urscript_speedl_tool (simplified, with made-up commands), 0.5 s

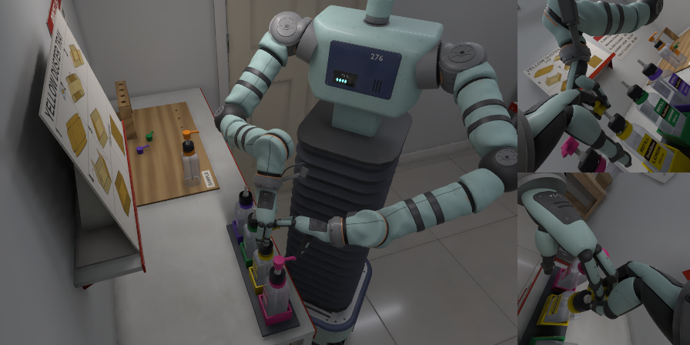R 25 678 569, -5 100 0, -18 -1 -98, 14, tips 13 24 104, 18 52 106, 3 49 105. L 71 694 568, -58 81 6, 80 58 -16, 81, tips 13 11 103, 19 -93 103, 2 -97 103. Base. Camera 879, 1 65 76, 100 -1 0

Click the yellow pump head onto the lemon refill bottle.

right: speedl(in_tool([0.001, 0.000, 0.000, 0.00, 0.00, 0.00]), a=5)
right: rq_move(254)
right: set_thumb([0.000, 0.000, 0.000])
right: set_index([0.000, 0.000, 0.000])
right: set_middle([0.000, 0.000, 0.000])
left: speedl(in_tool([0.000, 0.008, 0.008, 0.00, 0.00, 0.00]), a=5)
left: rq_move(21)
left: set_thumb([0.000, 0.000, 0.000])
left: set_index([-0.001, 0.004, 0.000])
left: set_middle([0.001, 0.014, -0.001])
set_base([0.000, 0.000, 0.000])
